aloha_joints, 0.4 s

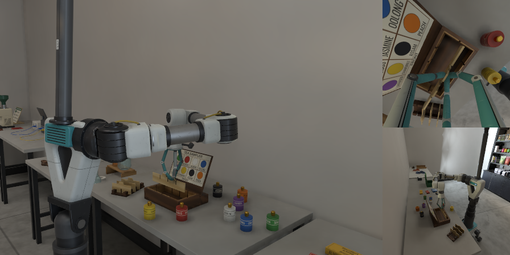R joints 99 38 -94 99 -85 84 71, 515 -67 129, 2 9 -100, -98 18 0, 1, tips 0 -8 199, 5 4 199, -4 4 199. Torso joints 308. Base. Camera -657 -987 610, 81 56 -16, 57 -82 1
[1.734, 0.668, -1.638, 1.731, -1.478, 1.464, 1.236, 0.00, 0.000, -0.008, 0.199, 0.005, 0.004, 0.199, -0.004, 0.004, 0.199, 0.308, 0.000, 0.000, 0.000]

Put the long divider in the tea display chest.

[1.711, 0.675, -1.649, 1.735, -1.493, 1.450, 1.235, 0.05, 0.000, 0.006, 0.193, -0.012, -0.007, 0.191, 0.011, -0.007, 0.191, 0.308, 0.000, 0.000, 0.000]
